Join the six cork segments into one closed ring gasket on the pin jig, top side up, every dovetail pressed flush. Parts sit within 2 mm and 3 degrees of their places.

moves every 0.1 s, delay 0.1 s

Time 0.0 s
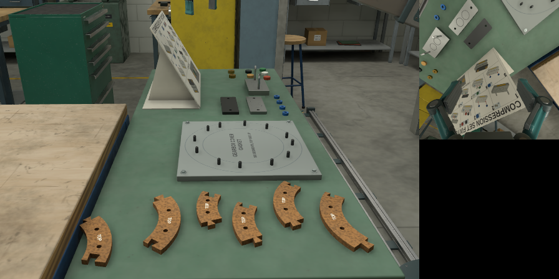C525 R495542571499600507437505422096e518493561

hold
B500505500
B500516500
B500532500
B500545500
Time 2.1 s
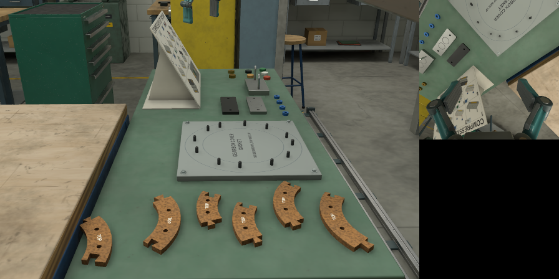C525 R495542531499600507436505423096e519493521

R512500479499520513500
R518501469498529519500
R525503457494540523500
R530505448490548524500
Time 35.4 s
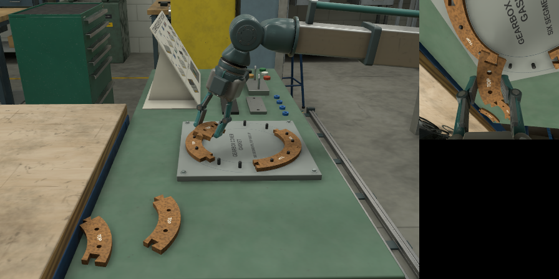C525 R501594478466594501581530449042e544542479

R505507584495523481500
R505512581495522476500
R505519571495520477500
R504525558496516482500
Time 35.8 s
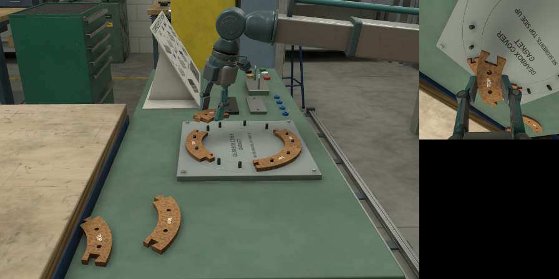C525 R502596505487599502569510428042e533543503

R503527540498511489500
R502526524499507495500
R501520511
R500513504
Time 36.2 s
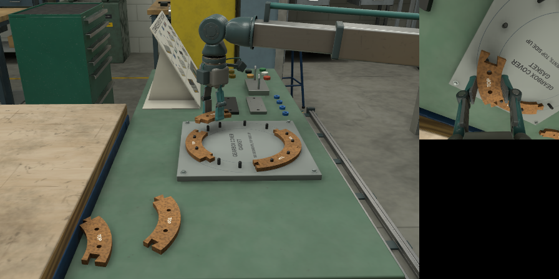C525 R503605519500600499559500420042e528550513

R500507501
hold
hold
hold
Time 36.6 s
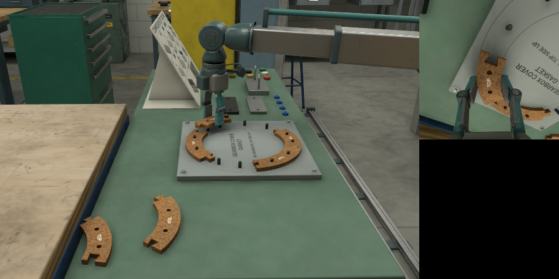C525 R503608519499600500559500419042e528551513

R500501500
R500503500
R500505500
R500506500
R500506500
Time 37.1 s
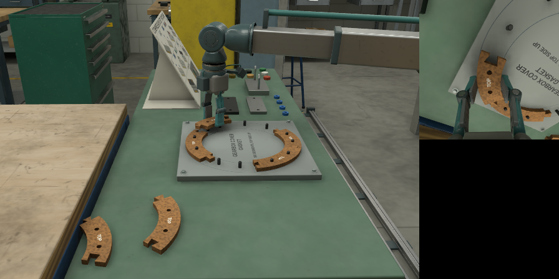C525 R503608519499600500559500419042e528552513

R500506500
R500506500
R500506500
R500507500
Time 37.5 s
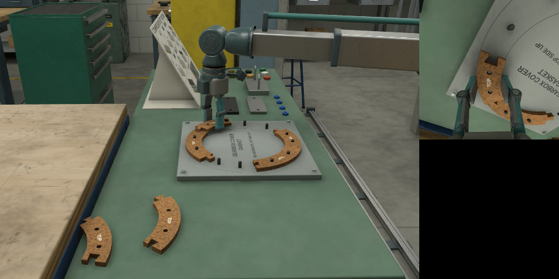C525 R503611519500600500559500419042e528554513

R500507500
R500507500
hold
hold
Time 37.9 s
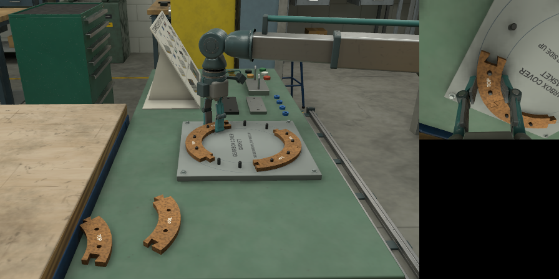C525 R503612519499600500559500419042e528556513

R500502500500500500510
R500501500
hold
hold
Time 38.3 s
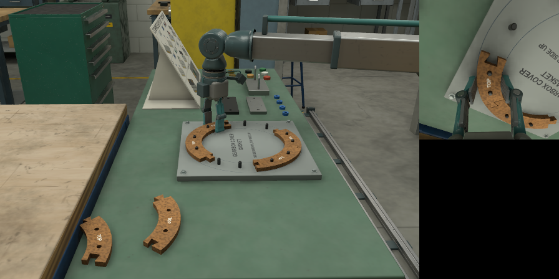C525 R503613519499600500559500419052e528556513

hold
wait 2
R500492500500500500508
R500484499500499500500
R499472494501498502500
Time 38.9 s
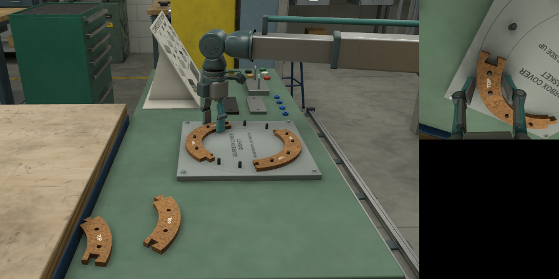C525 R503612519499600500559500419052e528555513

R498464486502496505500
R495464472503493511500
R493470458504490517500
R490481442505486521500
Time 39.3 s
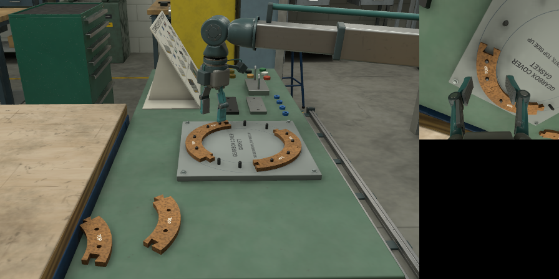C525 R503602515494600501562504422060e530547509

R488491430505482522500
R487496422505480518500
R487499418504480513500
R488499417503480508500
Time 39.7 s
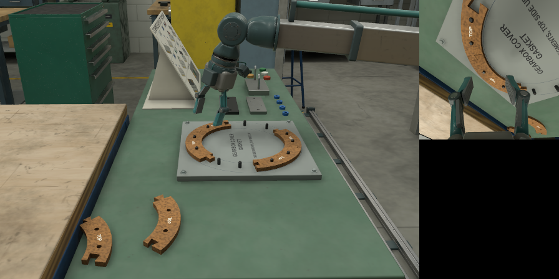C525 R499597494471596504572524435060e540545489

R488500417503480504500
R488501418503480502500
R488502418503480501500
R488504418503480501500
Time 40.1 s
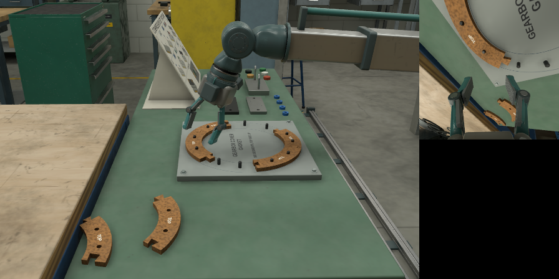C525 R495597467464593500583532454060e540545467

R489505417503479501500
R489507418503479501500
R489508419503480501500
R490508427502482501500
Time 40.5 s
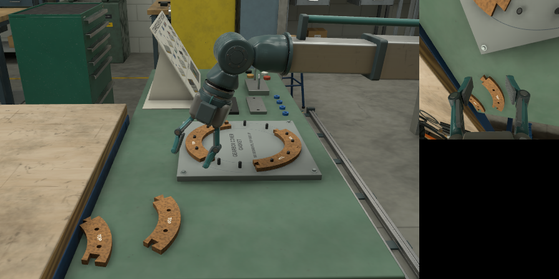C525 R491599439464593496591534476060e536547445

R491507437502485501500
R494505454501489501500
R496503469501492501500
R498502483
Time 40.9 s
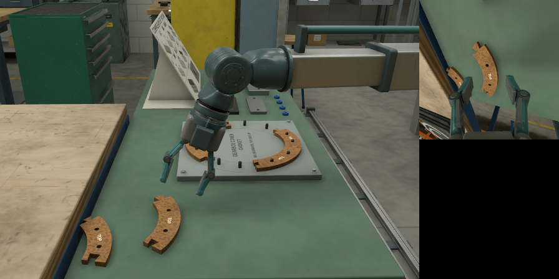C525 R488601417464593492593535494060e532549428

R499501493500498500500
hold
hold
hold
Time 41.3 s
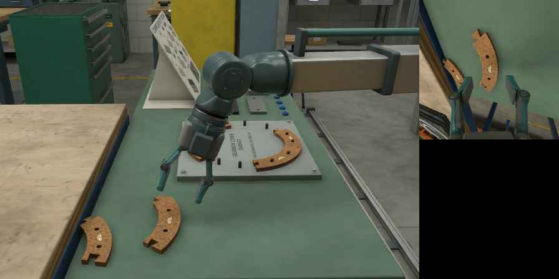C525 R487602413464593491593536498060e532550425

R497503499501500495500
R494508498503500489500
R489517496505500481500
R486525495507500475500
R486530496507500475500
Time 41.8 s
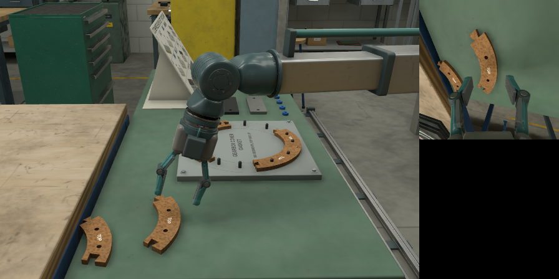C525 R485605412477597494597523499060e519551421

R488531497505500479500
R493525498503500487500
R497518499502500494472
R499510500501500498500
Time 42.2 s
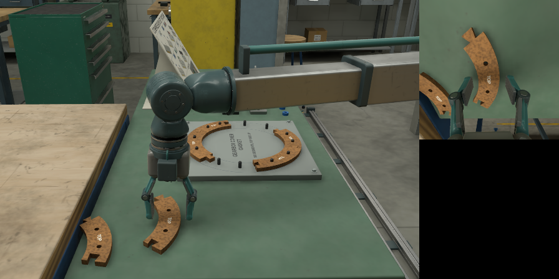C525 R481614411499600499600501500060e506558418

hold
R500501500
hold
hold
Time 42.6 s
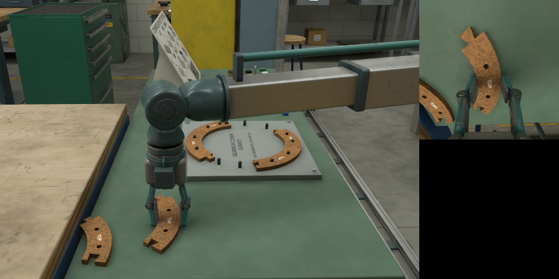C525 R481616411500600500600500500042e505559418

hold
hold
R500492500
R501483502500499500500
R504470509500497501500
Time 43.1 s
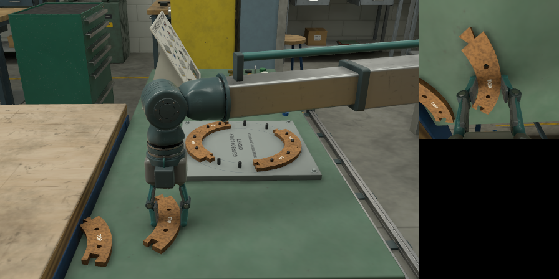C525 R481615411500600500600500500042e506559417

R509460519499494503500
R515455534498490510500
R521454548498486517500
R527464561499482523500
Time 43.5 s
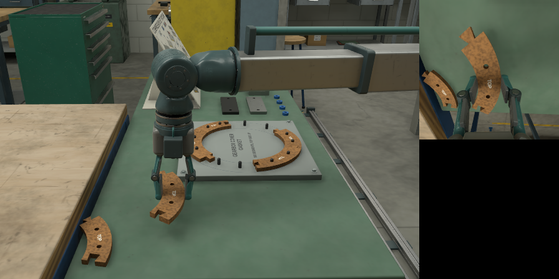C525 R484602418494600499600506507042e510548423

R531474569501479525500
R534486574505478521500
R535493576508478515500
R535498577510478508500
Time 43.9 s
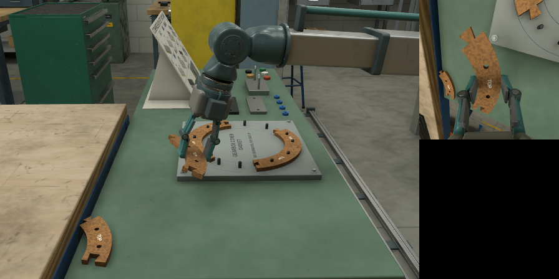C525 R495594441469595496590531531042e534542444

R536500577511478503500
R536500577512478500500
R537500577513479499500
R536500577513479498500
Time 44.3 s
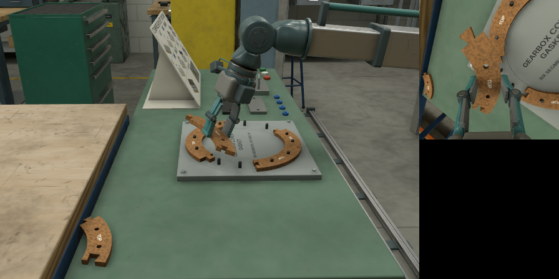C525 R508594470466594499576528559042e553542470

R537501577512479497500
R537501577510478492500
R537503577509478487500
R537507576506478480500
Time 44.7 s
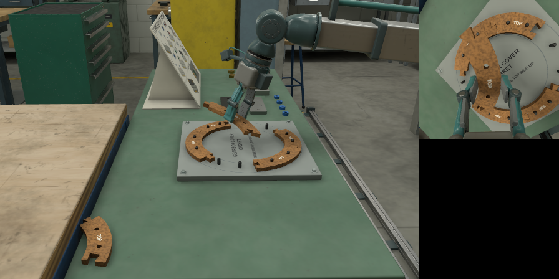C525 R520594495472596503560515579042e561542490

R536512573503478476500
R532519563500481478500
R526525552498484482500
R518528535499489489500
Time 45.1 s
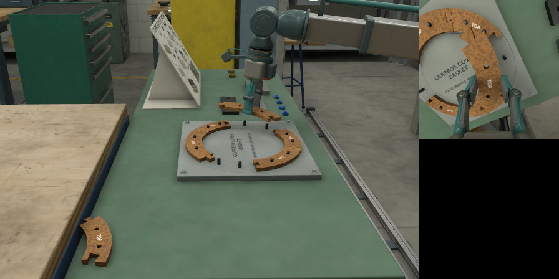C525 R531598515493600501544502590042e559543506

R510526522500493494500
R505520510
R502513504
R501507501
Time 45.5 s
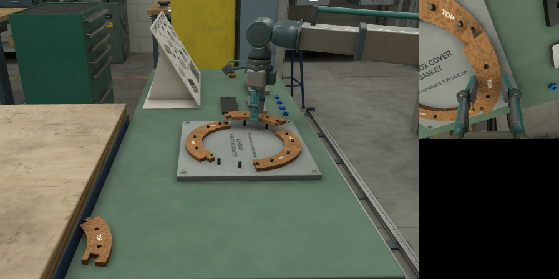C525 R534607523500600500537500593042e558551515

hold
hold
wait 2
R499501500
R498503500
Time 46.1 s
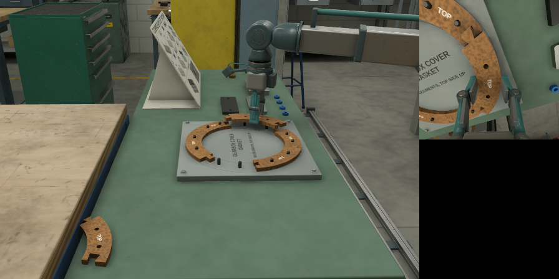C525 R534608523500600500537500593042e558551515

R498505499
R499507499
R500507500
R500507500
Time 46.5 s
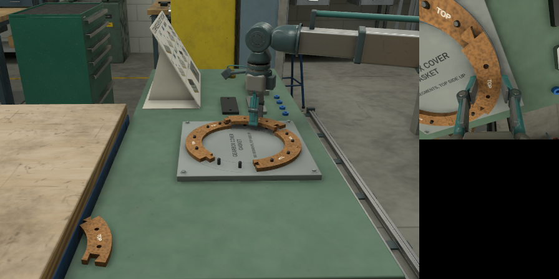C525 R534610523500600500537500593042e558553515

R500506500
R500506500
R500506500
R500507500
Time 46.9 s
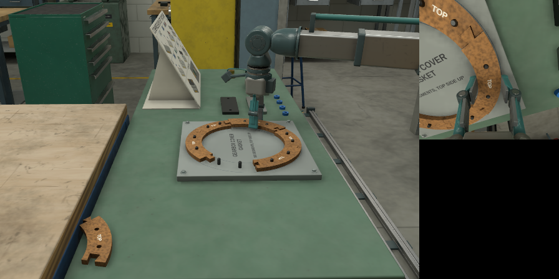C525 R534612523500600500537500593042e558555515

R500506500
hold
hold
R500503500500500500510
R500501500
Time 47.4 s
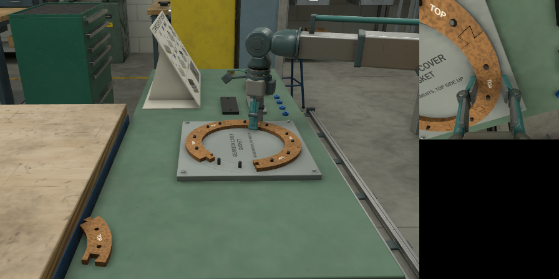C525 R534612523500600500537500593042e558556515

hold
hold
hold
hold
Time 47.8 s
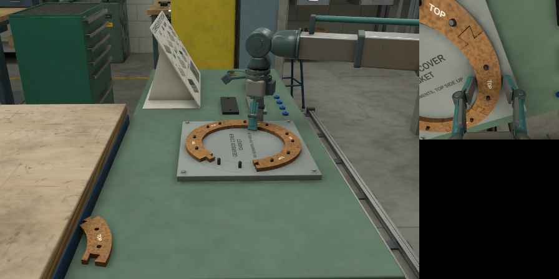C525 R534613523500600500537500593052e558556515

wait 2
R500493500500500500508
R499484499
R496472495500497502500
R492463488501493505500
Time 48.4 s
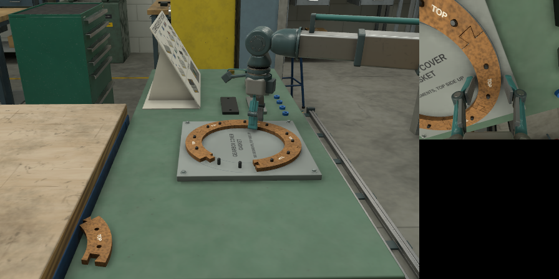C525 R534611523500600500537500593057e558554515

R483464475503486511500
R475470461506480516500
R465482446508472519500
R458491435509466520500
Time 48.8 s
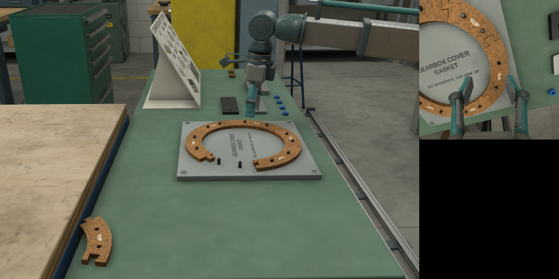C525 R528599514487599503521500598060e560544504

R454496428509463517500
R453499425509462512500
R453499424510461507500
R453500423510461504500
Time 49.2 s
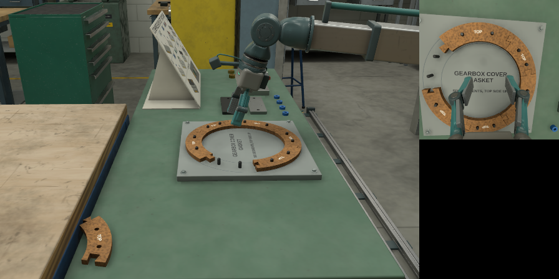C525 R513597491468595504480489597060e554545483

R453500423510461502500
R453500424509462502500
R453500424510462502500
R453501424510462502500
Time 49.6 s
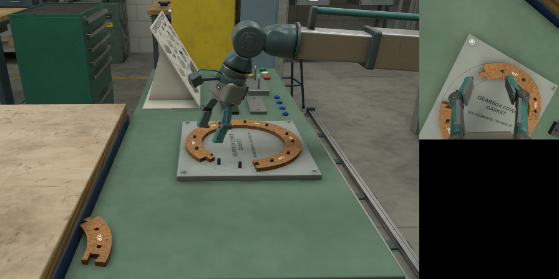C525 R499597468465594500445479581060e544545468

R454501424510462502500
R454502424510462503500
R454503424511462503500
R454505424511462504500
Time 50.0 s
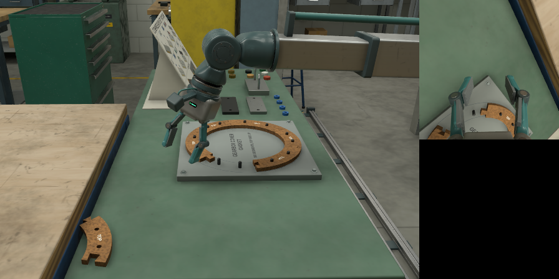C525 R484597443464593496417470547060e529546449

R454507424511462504500
R455508426511463504500
R459508433510467504500
R465507442509471504500
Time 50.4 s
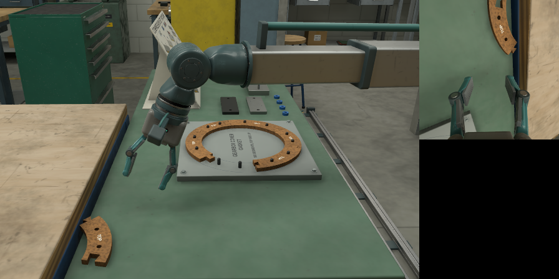C525 R468599418463592492407463503060e514548428

R474506457506479503500
R482504471504485502500
R490502484
R496501493
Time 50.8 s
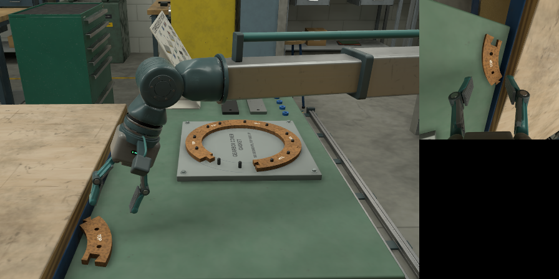C525 R458601402462592490412461474060e504550415

hold
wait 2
R500500500
R499501499501501497490
R496503496502502492500
